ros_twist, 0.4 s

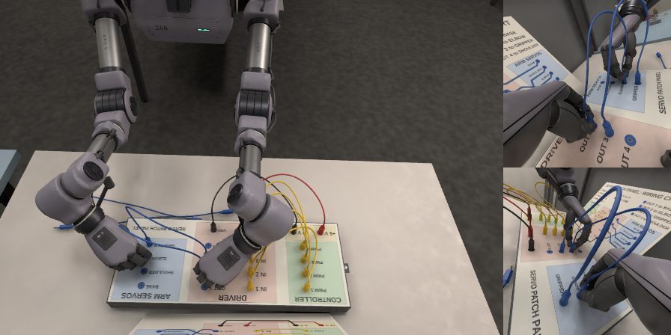R 681 -41 68, -11 26 -96, 69 71 12, 2, tips 12 39 123, 21 58 127, 5 54 126, -11 47 122, -28 48 110. L 712 114 66, -12 -25 -96, -71 70 -9, 1, tips 15 -40 124, 22 -60 126, 5 -51 125, -11 -50 122, -29 -51 110. Base. Camera 1009 186 839, -61 2 -79, -1 100 4

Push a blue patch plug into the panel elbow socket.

right_twist: {linear: {x: 0.000, y: 0.000, z: 0.000}, angular: {x: 0.00, y: 0.00, z: 0.00}}
right_gripper: {position: 0.005}
right_thumb: {thumb_x: -0.005, thumb_y: -0.025, thumb_z: 0.006}
right_index: {index_x: 0.003, index_y: 0.024, index_z: 0.004}
right_middle: {middle_x: 0.000, middle_y: 0.013, middle_z: 0.003}
right_ring: {ring_x: 0.000, ring_y: 0.003, ring_z: 0.000}
right_little: {little_x: 0.001, little_y: 0.005, little_z: 0.000}
left_twist: {linear: {x: 0.000, y: 0.000, z: 0.000}, angular: {x: 0.00, y: 0.00, z: 0.00}}
left_gripper: {position: 0.004}
left_thumb: {thumb_x: -0.006, thumb_y: 0.024, thumb_z: 0.006}
left_index: {index_x: 0.003, index_y: -0.024, index_z: 0.004}
left_middle: {middle_x: 0.000, middle_y: -0.002, middle_z: 0.000}
left_ring: {ring_x: 0.000, ring_y: -0.005, ring_z: 0.000}
left_little: {little_x: 0.000, little_y: -0.005, little_z: 0.000}
cmd_vel: {linear: {x: 0.000, y: 0.000}, angular: {z: 0.000}}
